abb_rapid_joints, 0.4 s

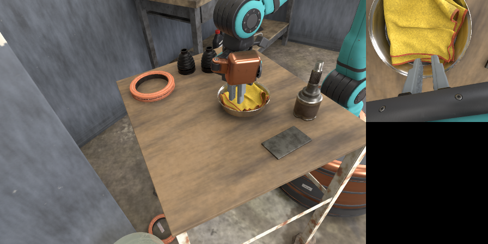R joints -27 -1 110 0 71 -19, 566 258 872, -1 0 -100, -71 70 1, 16. Camera 681 778 1297, 6 -72 -69, -99 4 -13
MoveAbsJ [-27.0,-1.2,110.4,0.2,70.9,-18.5], vmax, fine, tool0;
g_MoveTo 16.0;

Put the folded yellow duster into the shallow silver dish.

MoveAbsJ [-27.0,-1.3,110.4,0.0,70.7,-7.9], vmax, fine, tool0;
g_MoveTo 19.0;
